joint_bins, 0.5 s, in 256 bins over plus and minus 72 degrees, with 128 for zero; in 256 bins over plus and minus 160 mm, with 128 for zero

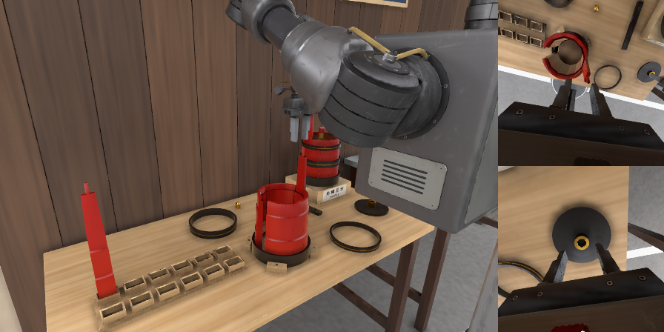R joints 81 49 -124 79 -49 2 -57, 498 -469 76, -1 0 -100, -1 -100 0, 54. L joints 116 -4 -108 90 -69 25 7, 491 -22 388, 0 0 -100, 4 -100 0, 35. Torso joints 825. Base. Camera -191 620 631, 78 -52 -35, -56 -83 0

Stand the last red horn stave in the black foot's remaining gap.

128 128 128 128 128 128 128 125 131 159 123 148 126 124 148 80 128 128 128 128
